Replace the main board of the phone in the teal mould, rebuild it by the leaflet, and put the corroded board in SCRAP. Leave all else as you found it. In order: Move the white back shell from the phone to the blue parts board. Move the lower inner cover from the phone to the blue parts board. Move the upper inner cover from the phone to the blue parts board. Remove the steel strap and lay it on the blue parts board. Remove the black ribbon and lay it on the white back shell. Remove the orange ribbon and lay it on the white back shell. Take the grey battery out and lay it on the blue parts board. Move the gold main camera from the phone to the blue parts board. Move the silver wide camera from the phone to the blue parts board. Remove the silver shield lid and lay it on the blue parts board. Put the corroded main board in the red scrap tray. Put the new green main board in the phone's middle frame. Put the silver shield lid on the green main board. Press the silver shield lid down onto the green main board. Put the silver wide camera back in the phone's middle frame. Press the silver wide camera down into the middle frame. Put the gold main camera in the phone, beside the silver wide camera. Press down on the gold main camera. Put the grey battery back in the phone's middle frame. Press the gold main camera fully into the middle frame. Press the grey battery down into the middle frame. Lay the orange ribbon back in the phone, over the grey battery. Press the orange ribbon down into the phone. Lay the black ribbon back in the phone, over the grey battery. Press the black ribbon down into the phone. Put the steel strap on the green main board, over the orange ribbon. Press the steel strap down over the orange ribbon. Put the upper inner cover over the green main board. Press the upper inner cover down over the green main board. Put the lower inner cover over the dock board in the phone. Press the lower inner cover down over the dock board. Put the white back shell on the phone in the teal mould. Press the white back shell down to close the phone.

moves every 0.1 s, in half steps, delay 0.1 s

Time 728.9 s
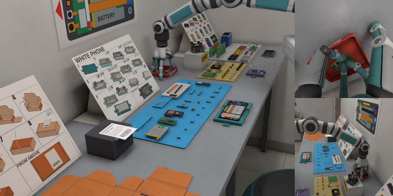C523 R514646670500600500412500547009t500487632i596469641m508512633r493509630l404469642e593544619

Rt500495500m502503500r497504501l499500499
R501502496t500495501r497505501
Rt500495502r497505502l499500498
Rt500495502m501503501r497505502l498500498
R503500497t500494503m501503501r497505503l498500497
R503494497m501503501r498506503
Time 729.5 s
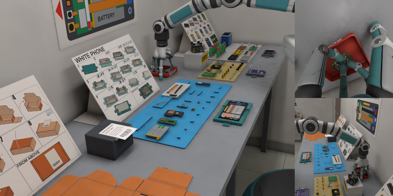C523 R514646670500600500412500547014t500485631i596469641m510513632r491510629l405469643e593544619

R503482497m501503501l499500497
R502466499l498499499
R502448501t500499501i501500499m500499500r500501501l500499501
R502436499t500502499i509497495r501498500l495498497
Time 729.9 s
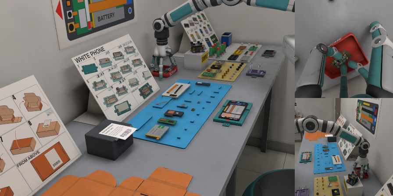C523 R514642669500600500411500547023t500480634i596469641m511516633r489515632l404469641e594541618

R517432490t500503499i510497493r501498500l489496492
R540436478i510497493l488496491
R564454467i509497493l489496491
R581480459l493498494
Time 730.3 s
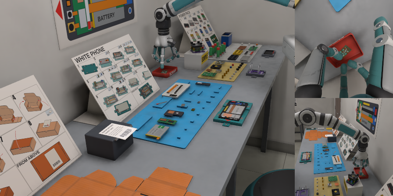C523 R518629667500600500411500547020t500482633i605466636m510515633r490514632l395466635e597527616

R589496453i505498496
R599498447l497499498
R610498443
R615498435
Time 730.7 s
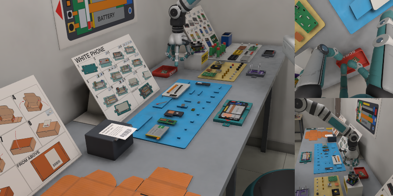C523 R537627657500600500411500546019t500482633i612463630m510515633r490514632l388464629e608506610

R607498427499504498500
R583500409499514498500
R554500395500524500500
R515498384500534500500
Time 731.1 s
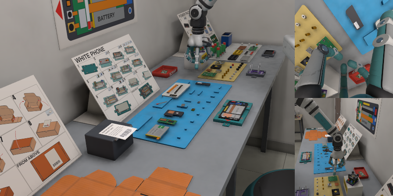C523 R559626641500600500414500551019t500482633i612463630m510515633r490514632l387463629e619491602

R480498382499540498500
R455500383499542498500
R444500386498544499500
R441498389498544501500
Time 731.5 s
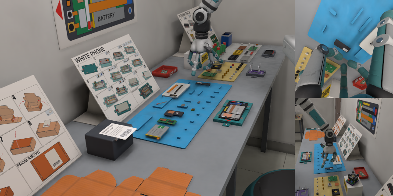C523 R556627616500600501432499573019t500482633i612463630m510515633r490514632l387463629e619488590

R441498389498544501500
R441498389498544499500
R439498388498544499500
R439498388498544501500
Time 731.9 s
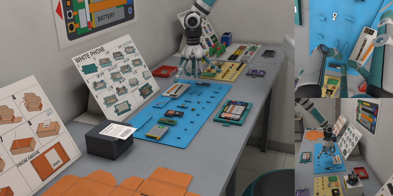C523 R543627591501600501460500592019t500482633i612463630m510515633r490514632l387463629e613490580

R441498389499544502500
R441498389499544502500
R441498389498544501500
R442498391498544501500
